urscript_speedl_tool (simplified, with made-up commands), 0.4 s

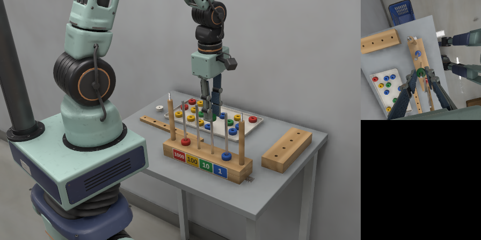R 49 593 1101, -1 100 0, -62 -1 -78, 28. Base. Camera 781, -3 49 87, 100 7 0

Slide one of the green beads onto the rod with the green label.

speedl(in_tool([0.001, 0.000, 0.195, 0.00, 0.00, 0.00]), a=5)
rq_move(214)
set_base([0.000, 0.000, 0.000])
